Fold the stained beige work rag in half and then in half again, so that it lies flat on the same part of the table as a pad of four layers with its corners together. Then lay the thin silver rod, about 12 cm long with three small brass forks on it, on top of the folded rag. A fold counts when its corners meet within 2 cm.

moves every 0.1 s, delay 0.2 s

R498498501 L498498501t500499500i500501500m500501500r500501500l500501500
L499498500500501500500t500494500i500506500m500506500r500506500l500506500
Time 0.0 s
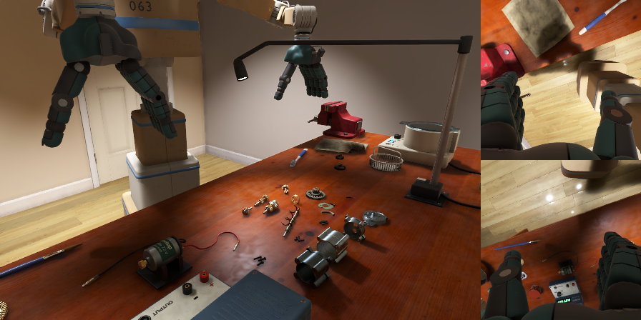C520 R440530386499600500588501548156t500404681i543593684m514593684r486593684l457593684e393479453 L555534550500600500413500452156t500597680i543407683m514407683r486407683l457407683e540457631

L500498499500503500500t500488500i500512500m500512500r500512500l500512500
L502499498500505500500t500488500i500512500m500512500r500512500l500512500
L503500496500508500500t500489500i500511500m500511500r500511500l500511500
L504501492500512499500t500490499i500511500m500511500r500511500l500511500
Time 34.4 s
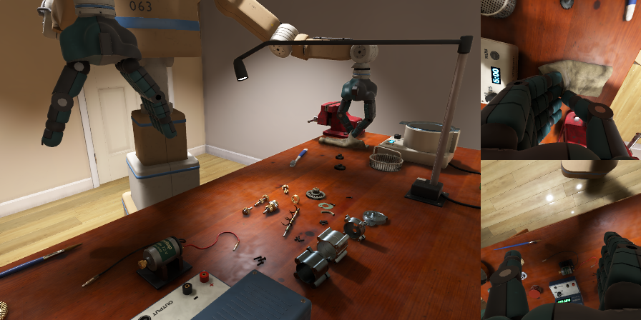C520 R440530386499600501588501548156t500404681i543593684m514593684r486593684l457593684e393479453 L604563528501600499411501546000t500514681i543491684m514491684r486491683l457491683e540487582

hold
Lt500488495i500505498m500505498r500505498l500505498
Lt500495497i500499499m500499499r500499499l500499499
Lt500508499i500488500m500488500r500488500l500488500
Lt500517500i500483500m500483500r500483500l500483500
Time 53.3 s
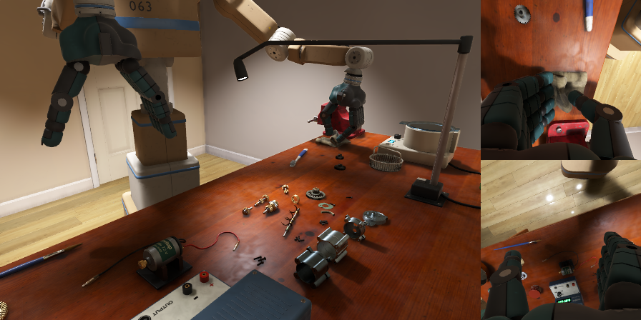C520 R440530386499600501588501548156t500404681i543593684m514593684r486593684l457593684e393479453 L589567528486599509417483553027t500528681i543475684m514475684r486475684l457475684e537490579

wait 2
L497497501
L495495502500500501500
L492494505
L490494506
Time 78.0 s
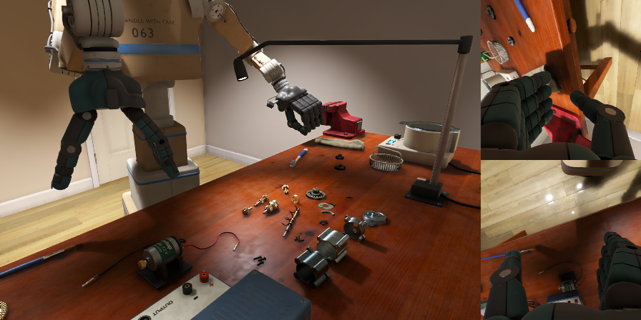C520 R439550387499600501588501548156t500404681i543593684m514593684r486593684l457593684e393500452 L564566548555575464461561569035t500532680i543471684m514471684r486471684l457471684e508498651

hold
hold
L502497498501499502500
L506496495502498504500
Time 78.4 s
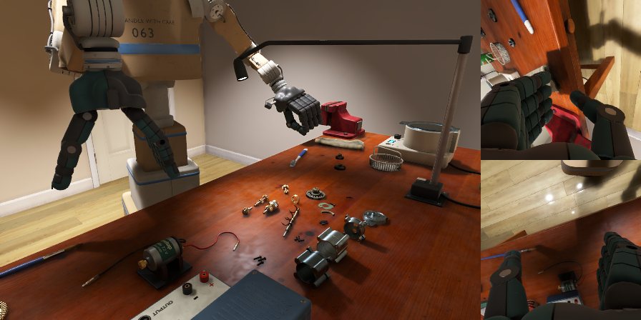C520 R440550386499600500588501548156t500404681i543593684m514593684r486593684l457593684e393500452 L564566548556575464462562569035t500532680i543471684m514471684r486471684l457471684e507498651

L513494491503496506500
L518492487503494509500
L522490483504493512500
L524489481506492513500
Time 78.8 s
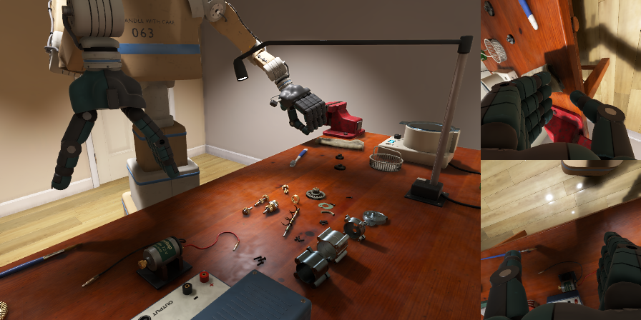C520 R440550386499600500588501548156t500404681i543593684m514593684r486593684l457593684e393500452 L570565544550581470452555568035t500532680i543471684m514471684r486471684l457471684e518496645

L525489481506492513500
L525489481505492514500
L525491482505491514500
L525494481505491513500
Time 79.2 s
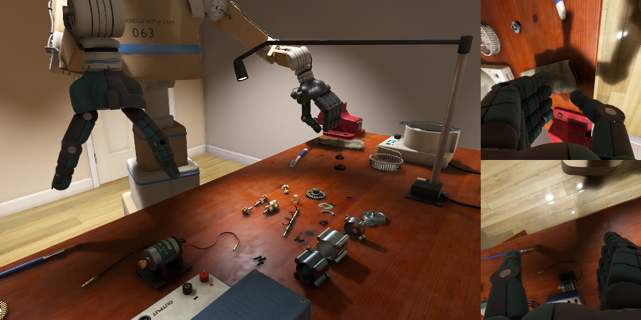C520 R440550386499600500588501548156t500404681i543593684m514593684r486593684l457593684e393500453 L580562537537591481436540566036t500532680i543471684m514471684r486471684l457471684e530496632

L525498480505492513500
L524500481505492513500
L524501481505492512500
L525502482505492512500
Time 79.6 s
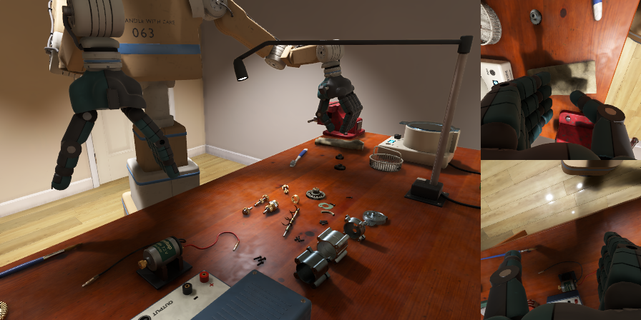C520 R440550386499600500588501548156t500404681i543593684m514593684r486593684l457593684e393500453 L593561528515599494420516558036t500532680i543471684m514471684r486471684l457471684e541502604

L523502484505492511500
L519501486505493509500
L512500490504496505500
L506500495502498502500
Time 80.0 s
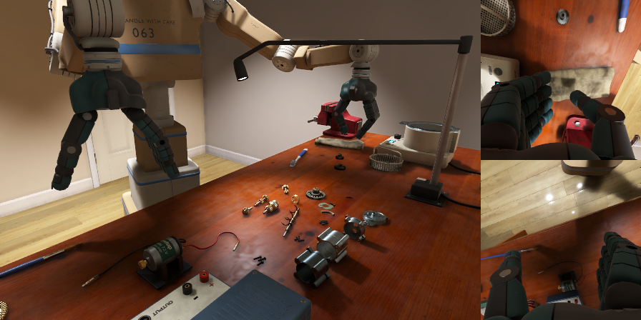C520 R440550386499600500588501548156t500404681i543593684m514593684r486593684l457593684e392500453 L604563520496600501412496548036t500532680i543471684m514471684r486471684l457471684e545499577

L503499500501498500500
hold
hold
hold
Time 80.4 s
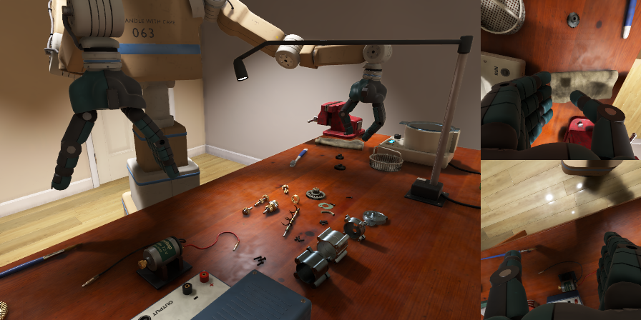C520 R439550387499600500588501548156t500404681i543593684m514593684r486593684l457593684e392500453 L606563519492600503411492546036t500532680i543471684m514471684r486471684l457471684e546497571

L499500501
L498503501
L498507501
L499509501500501499500
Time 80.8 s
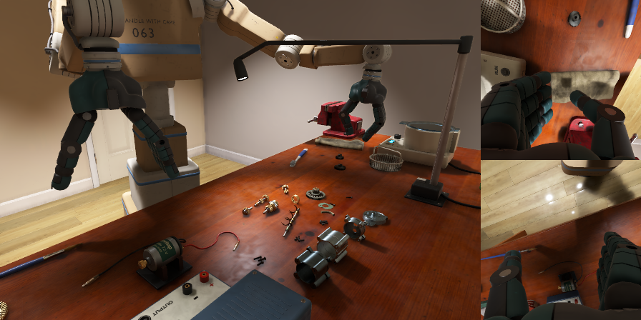C520 R440550386499600501588501548156t500404681i543593684m514593684r486593684l457593684e392500453 L606564519493600503411492546036t500532680i543471684m514471684r486471684l457471684e546497570

L499510501
L499510501499500499500
L498507501
L498504501500500499500
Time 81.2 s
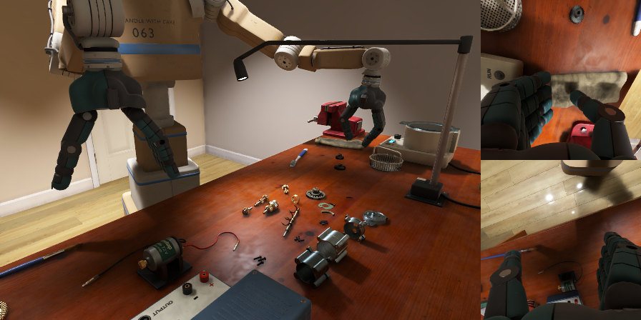C520 R440550386499600500588501548156t500404681i543593684m514593684r486593684l457593684e392500453 L606569519494600503412493547036t500532680i543471684m514471684r486471684l457471684e545498569

hold
hold
hold
hold
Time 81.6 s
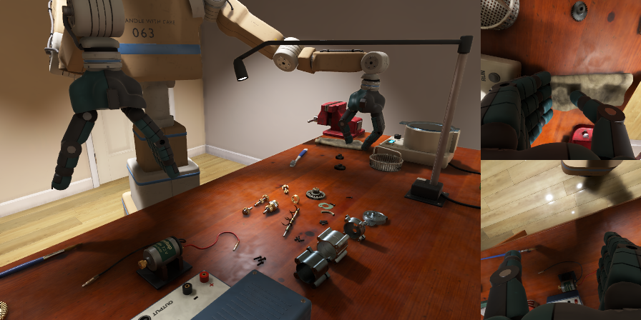C520 R440550386499600501588501548156t500404681i543593684m514593684r486593684l457593684e392500453 L606571518494600503412493547036t500532680i543471684m514471684r486471684l457471684e544499569

hold
L498497502
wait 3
L498498501
L497500501
L497502501
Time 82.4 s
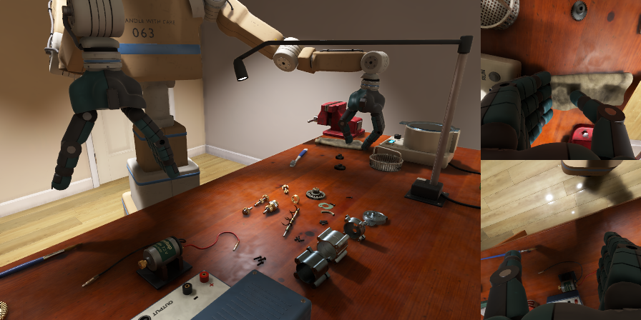C520 R440550386499600501588501548156t500404681i543593684m514593684r486593684l457593684e392500453 L606571519494600503412494547036t500532680i543471684m514471684r486471684l457471684e544500569

L498502501
L498502500
L498502501
L498503501
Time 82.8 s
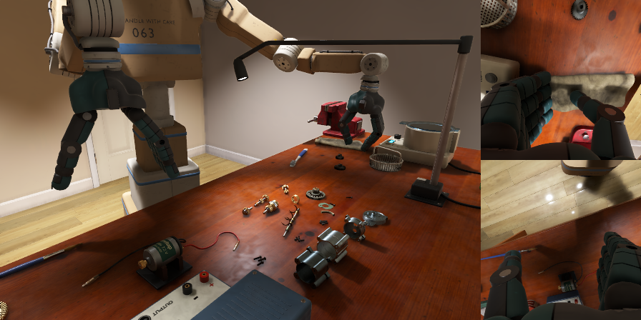C520 R440550386499600500588501548156t500404681i543593684m514593684r486593684l457593684e392500453 L606573519494600503412493546036t500532680i543471684m514471684r486471684l457471684e544500569

L498497501
hold
hold
hold
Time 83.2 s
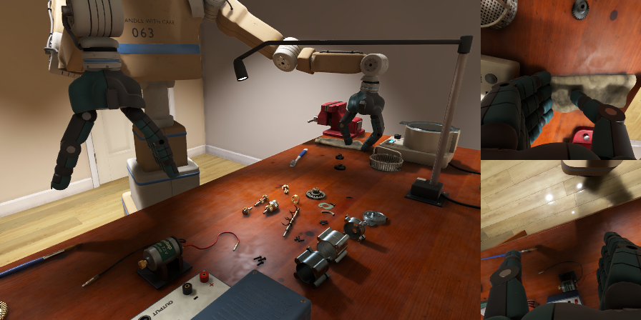C520 R440550386499600501588501548156t500404681i543593684m514593684r486593684l457593684e393500453 L606573519494600503412494547036t500533680i543471684m514471684r486471684l457471684e544500569

hold
hold
L498499501t500495500i500505500m500505500r500505500l500505500
hold
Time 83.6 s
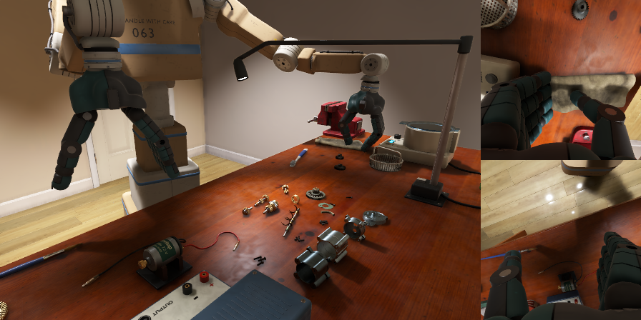C520 R440550386499600500588501548156t500404681i543593684m514593684r486593684l457593684e392500453 L606573519494600503412493547036t500532680i543471684m514471684r486471684l457471684e544500569

L498500501t500495500i500505500m500505500r500505500l500505500
Lt500495500i500505500m500505500r500505500l500505500
Lt500495500i500505500m500505500r500505500l500505500
L498500501t500495500i500505500m500505500r500505500l500505500
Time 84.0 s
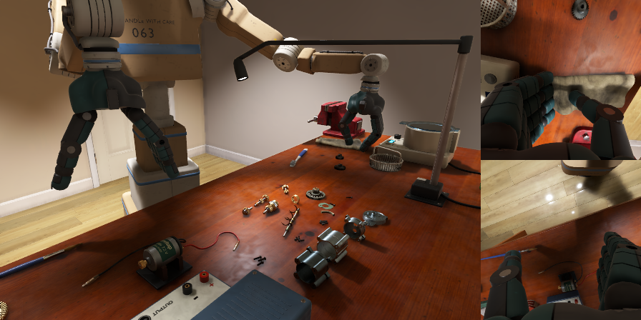C520 R439550386499600500588501548156t500404681i543593684m514593684r486593684l457593684e392500453 L606573519494600503412493546028t500529680i543476684m514476684r486476684l457476684e544500568

Lt500495500i500505500m500505500r500505500l500505500
Lt500495500i500505500m500505500r500505500l500505500
Lt500499500i500505500m500505500r500505500l500505500
L498501501i500505500m500505500r500505500l500505500
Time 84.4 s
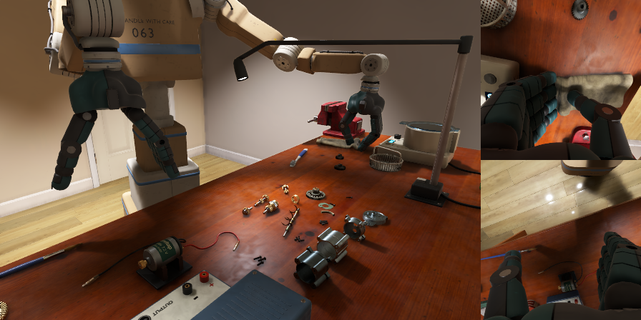C520 R440550386499600500588501548156t500404681i543593684m514593684r486593684l457593684e393500453 L606573519494600503412493546019t500526681i543482684m514482684r486482684l457482684e544500568

Lt500501500i500505500m500505500r500505500l500505500
L498500501i500505500m500505500r500505500l500505500
Li500505500m500505500r500505500l500505500
Li500505500m500505500r500505500l500505500
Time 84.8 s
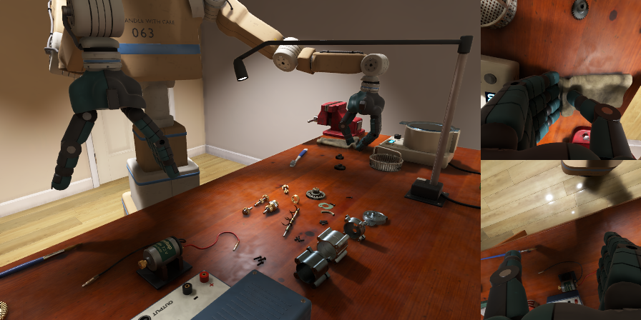C520 R440550386499600500588501548156t500404681i543593684m514593684r486593684l457593684e393500453 L606573519494600503412493546013t500526680i543487684m514487684r486487684l457487684e544500568

Li500505500m500505500r500505500l500505500
Li500506500m500506500r500506500l500506500
Lt500496499i500502499m500502499r500502499l500502499
Lt500487496i500504498m500504498r500504498l500504498
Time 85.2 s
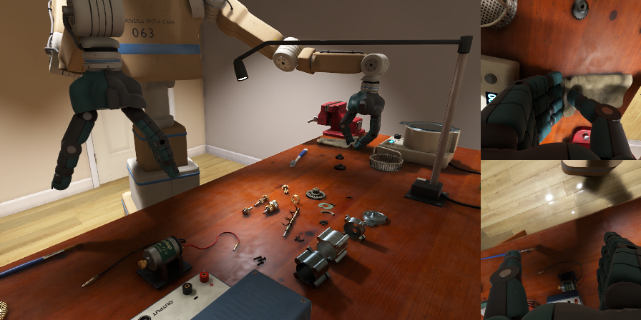C520 R440550386499600501588501548156t500404681i543593684m514593684r486593684l457593684e393500453 L606573519494600503412493546007t500526680i543493684m514493684r486493684l457493684e544500568

L498501501t500479492i500507496m500507496r500507496l500507496
Lt500478491i500508496m500508496r500508496l500508496
hold
Lt500482493
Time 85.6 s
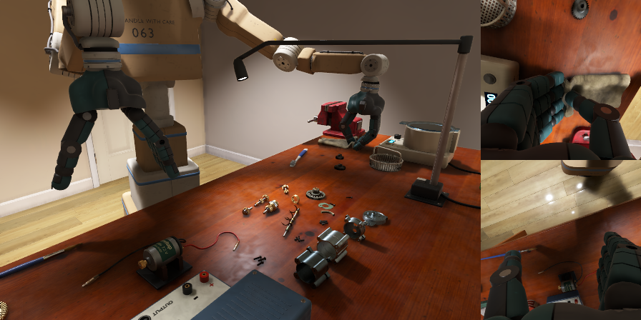C520 R440550386499600500588501548156t500404681i543593684m514593684r486593684l457593684e393500453 L606573519494600503412493546000t500521679i543496683m514496683r486496683l457496683e544500568

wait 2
L497496501
L496493502
L495489503499500498500
L494483503
L492478505498499497500
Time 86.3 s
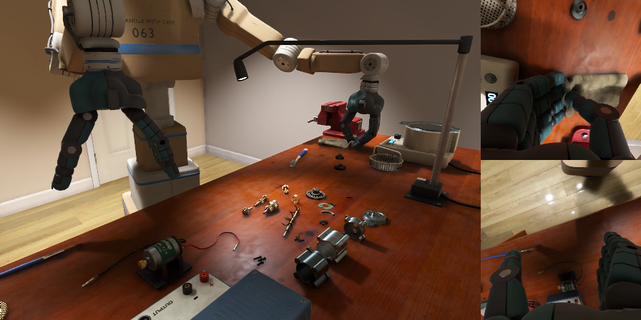C520 R440550386499600501588501548156t500404681i543593684m514593684r486593684l457593684e393500453 L606572519495600503412494547000t500521679i543496682m514496682r486496682l457496682e544500569

L490476505497499496500
L488479508497500495500
L485483509496500494500
L482489511495499492500
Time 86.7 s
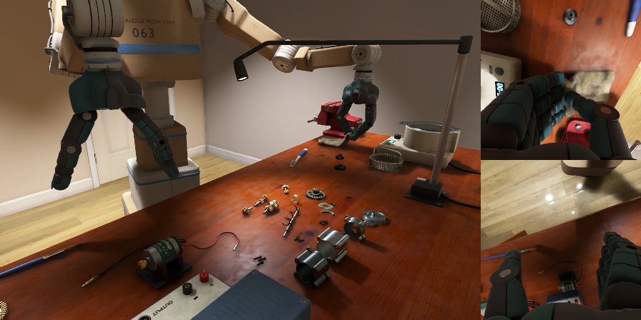C520 R439550386499600501588501548156t500404681i543593684m514593684r486593684l457593684e392500453 L602563521501600500411501546000t500521679i543496682m514496682r486496682l457496682e544501580

L479494512494499489500
L477499513494500488500
L478503512493500488500
L481506510493500489500
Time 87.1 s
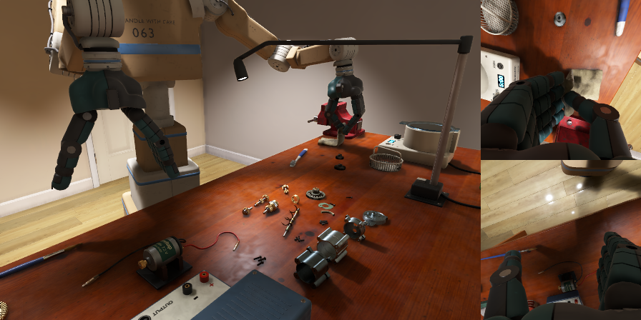C520 R440550386499600501588501548156t500404681i543593684m514593684r486593684l457593684e392500453 L594560525516598492412518545000t500520679i543496682m514496683r486496683l457496682e542502599

L484507509495500491500
L488505506496500494500
L492502503497501497500
L496500502
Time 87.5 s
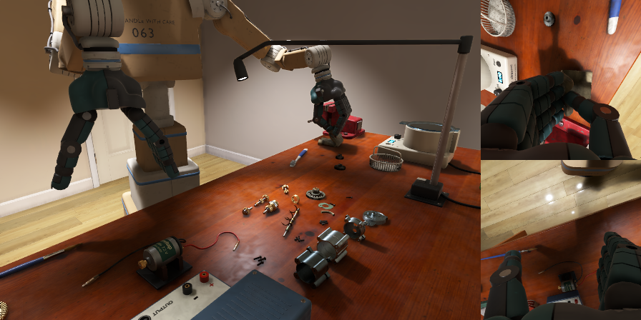C520 R440550386499600501588501548156t500404681i543593684m514593684r486593684l457593684e393500453 L586563529533593483417537542000t500520678i543495683m514495683r486495683l457495683e534504618

L498498501500500500500
L499498501
hold
hold
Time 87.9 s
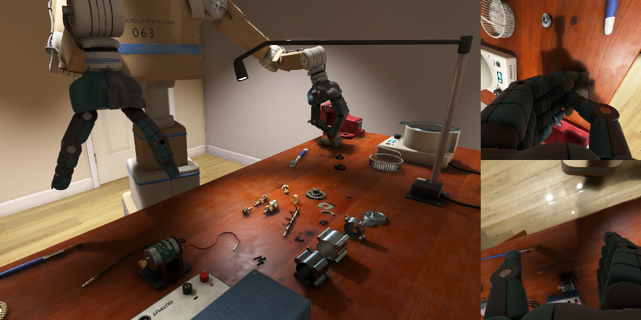C520 R440550386499600501588501548156t500404681i543593684m514593684r486593684l457593684e393500453 L586564529533593482418538543000t500520678i543495683m514495683r486495683l457495683e533504619

hold
L499498501
L500499501
L500499501500500499500
L499498500
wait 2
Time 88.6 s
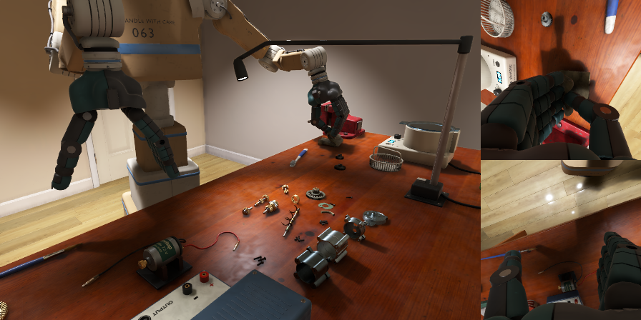C520 R440550386499600501588501548156t500404681i543593684m514593684r486593684l457593684e393500453 L586564529534593482418538543000t500520678i543495683m514495683r486495683l457495683e533504619

L499498501t500485495i500505498m500505498r500505498l500504498
L499499501t500494498i500494500m500495500r500495500l500494500
L499500501t500505501i500484501m500484501r500484501l500484501
Lt500509502i500483500m500483500r500483500l500483500
L499499501t500511502i500486500m500483500r500483500l500486500
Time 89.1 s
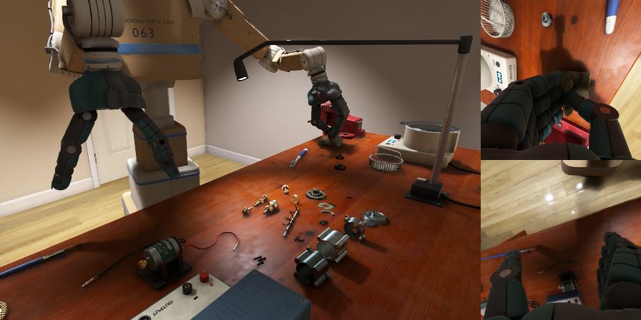C520 R440550386499600500588501548156t500404681i543593684m514593684r486593684l457593684e393500453 L586565529534593482418538543003t500519678i543490683m514490683r486490683l457490683e533505619

Lt500508502i500491500m500491500r500491500l500491500
Lt500504501
hold
hold
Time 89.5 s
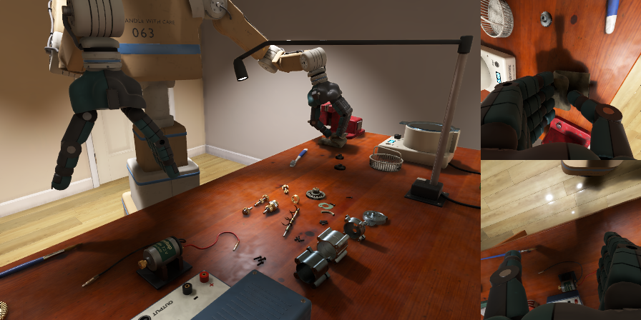C520 R440550386499600500588501548156t500404681i543593684m514593684r486593684l457593684e393500453 L586565529534592482418538543027t500528680i543475683m514475683r486475683l457475683e532505619

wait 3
L499498500501500502500t500502500i500499500m500499500r500499500l500499500
L500497500502500504500t500507500i500493500m500493500r500493500l500493500
L501497500504500507500t500508500
L501498500505500510500
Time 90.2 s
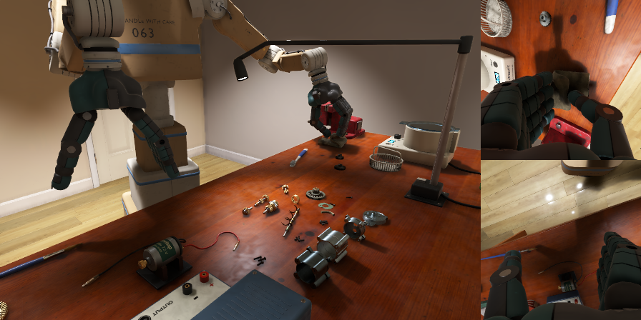C520 R440550386499600500588501548156t500404681i543593684m514593684r486593684l457593684e393500453 L586565529532593483417536543029t500529680i543474683m514474683r486474683l457474683e533505618

L501499500505500510500t500504500
L501500501505500509500
L500502501504500507500
L500504500503500506500
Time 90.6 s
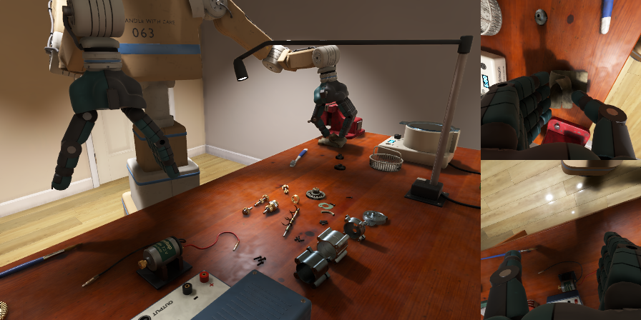C520 R440550386499600500588501548156t500404681i543593684m514593684r486593684l457593684e393500453 L587566529518598490413520545042t500535681i543468683m514468683r486468683l457468683e536504611

L499504500503500504500
L499502500502500502500
hold
hold
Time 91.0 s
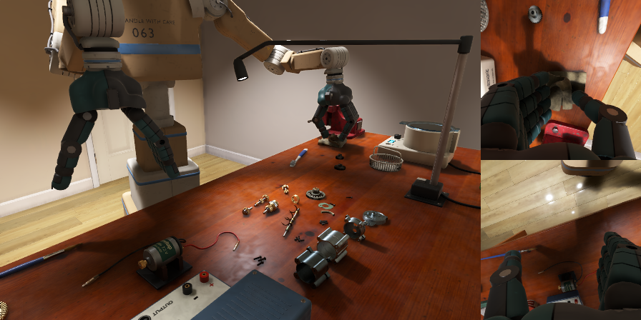C520 R440550386499600500588501548156t500404681i543593684m514593684r486593684l457593684e393500453 L587568529510599495412511546042t500536681i543468683m514468683r486468683l457468683e538506605

hold
L498498502t500495500i500505500m500505500r500505500l500505500
L497498502
L496498502t500495500
L496498502t500495500i500505500m500505500r500505500l500505500
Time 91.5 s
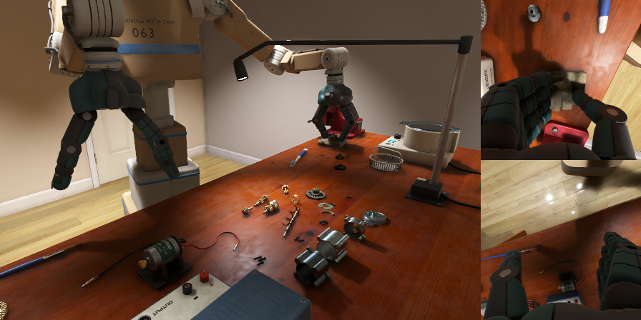C520 R440550386499600501588501548156t500404681i543593684m514593684r486593684l457593684e393500453 L587568529510599495412511546039t500535681i543470683m514470683r486470683l457470683e538506605

L496498503t500495500i500505500m500505500r500505500l500505500
L496498503t500495500i500505500m500505500r500505500l500505500
L496498502t500495500i500505500m500505500r500505500l500505500
L496498502t500495500i500505500m500505500r500505500l500505500
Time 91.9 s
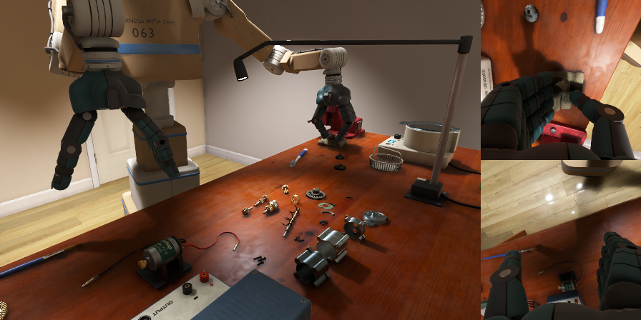C520 R440550386499600501588501548156t500404681i543593684m514593684r486593684l457593684e393500453 L586568530510599495412511546028t500529680i543475683m514475683r486475683l457475683e537506606

L496498502t500495500i500505500m500505500r500505500l500505500
L497498502t500495500i500505500m500505500r500505500l500505500
L497498502t500495500i500505500m500505500r500505500l500505500
L496498502t500495500i500505500m500505500r500505500l500505500
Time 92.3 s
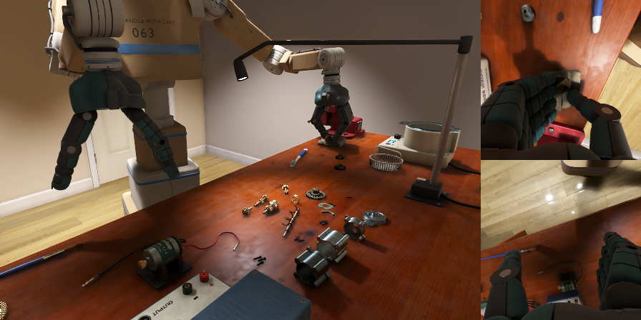C520 R440550386499600501588501548156t500404681i543593684m514593684r486593684l457593684e393500453 L584568531510599495412511546018t500524680i543481683m514481683r486481683l457481683e537506607

L496498502t500495500i500505500m500505500r500505500l500505500
L496498502t500495500i500505500m500505500r500505500l500505500
L497498502t500495500i500505500m500505500r500505500l500505500
Lt500495500i500505500m500505500r500505500l500505500
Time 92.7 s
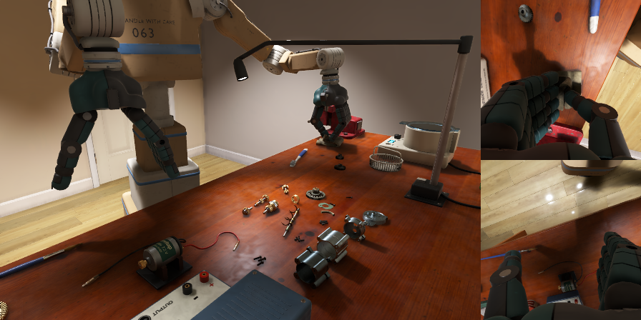C520 R440550386499600501588501548156t500404681i543593684m514593684r486593684l457593684e393500453 L583568531510599495412511546007t500520680i543487683m514487683r486487683l457487683e537506608

Lt500495500i500505500m500505500r500505500l500505500
Lt500495500i500505500m500505500r500505500l500505500
Lt500494500i500505500m500505500r500505500l500505500
Lt500496498i500502499m500502499r500502499l500502499
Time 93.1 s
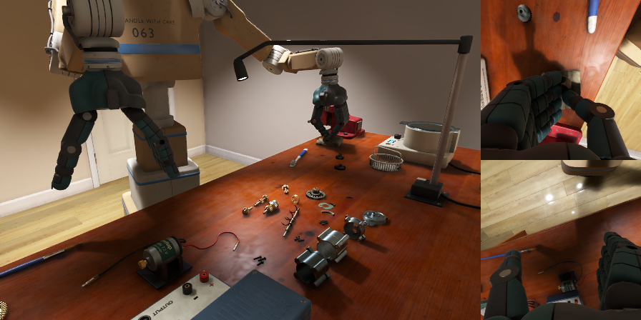C520 R440550386499600500588501548156t500404681i543593684m514593684r486593684l457593684e393500453 L583568531510599495412511546000t500516681i543492684m514492684r486492684l457492684e537506608

Lt500491496i500504498m500504498r500504498l500504498
L498496501500499500500t500486494i500506497m500506497r500506497l500506497
L496494501499498500500t500486494m500507497
L494493502499498499500
L492492504499498499500i500506498r500506498l500506498
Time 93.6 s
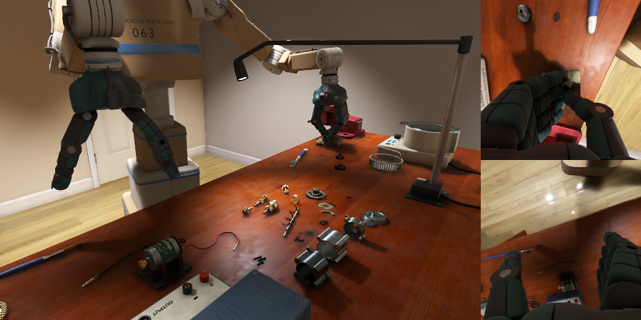C520 R440550386499600501588501548156t500404681i543593684m514593684r486593684l457593684e393500453 L583568531510599495411511545000t500515681i543493684m514493684r486493684l457493684e537505609

L491492504499497498500
L490494504499497498500
L491496503500498499500
L494497503500499500500
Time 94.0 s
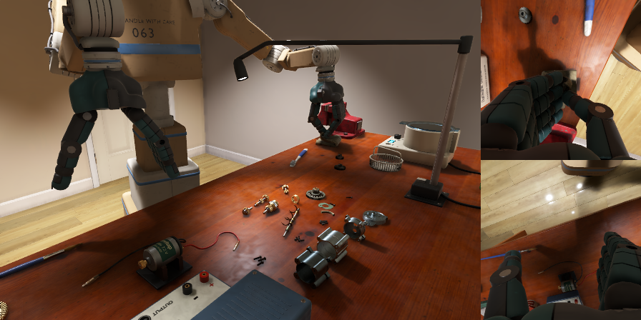C520 R440550387499600501588501548156t500404681i543593684m514593684r486593684l457593684e393500453 L580566533512599494410513541000t500515681i543493684m514493684r486493684l457493684e536503613

hold
hold
L499498500
hold
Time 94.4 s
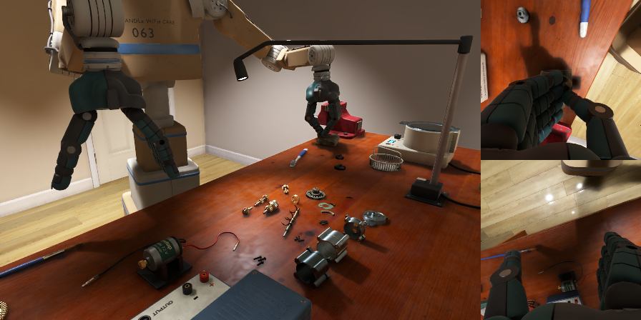C520 R440550386499600500588501548156t500404681i543593684m514593684r486593684l457593684e393500453 L578565533512599494409514540000t500515681i543493684m514493684r486493684l457493684e536503614

Lm500506498
Lt500493497i500500499m500500499r500500499l500500499
Lt500505499i500489500m500489500r500489500l500489500
Lt500513499i500489498m500489498r500489498l500489498
Lt500516500i500488499m500487499r500488499l500488499
Lt500513500i500488500m500487500r500488500l500488500
